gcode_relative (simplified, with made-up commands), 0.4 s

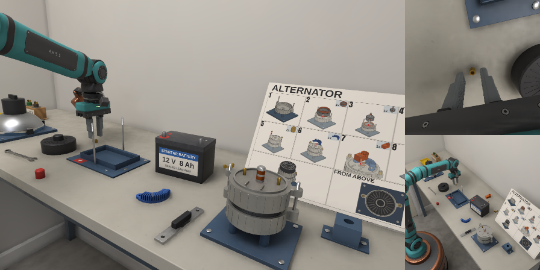R 599 306 34, 0 0 -100, -97 -24 0, 26. Base. Camera 214 -583 318, 71 65 -29, 69 -72 5

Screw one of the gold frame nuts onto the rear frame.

G91 G1 X0.3 Y0.2 Z-12.4
